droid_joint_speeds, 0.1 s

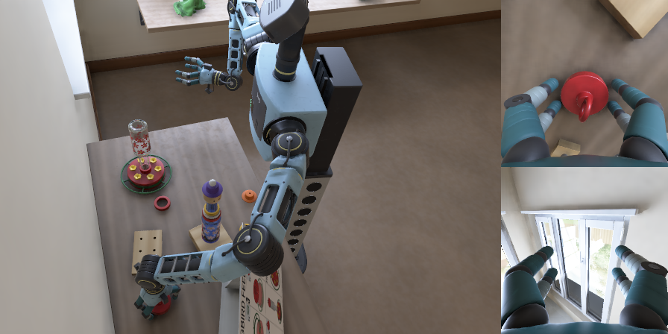R joints -26 101 -54 129 -59 -97 61, 331 -474 186, 92 -40 0, 40 92 0, 85, tips 18 -51 131, 19 51 131, -19 50 131, -19 -50 131. L joints 77 68 -111 84 -92 57 -127, 442 430 17, 0 -1 -100, -81 -59 1, 72, tips 19 44 131, 19 -44 131, -19 -44 131, -19 44 131. Torso joints 695. Base. Camera 343 846 1162, -17 -61 -77, -98 15 10

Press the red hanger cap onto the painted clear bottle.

[0.00, 0.00, 0.00, 0.00, 0.00, 0.00, 0.00, 0.24, 0.000, 0.000, 0.000, 0.000, 0.000, 0.000, 0.000, 0.000, 0.000, 0.000, 0.000, 0.000, 0.00, 0.00, 0.00, 0.00, 0.00, 0.00, 0.00, 0.40, 0.008, -0.066, 0.000, 0.000, 0.062, 0.000, 0.000, 0.062, 0.000, 0.000, -0.066, 0.000, 0.000, 0.000, 0.000, 0.00]
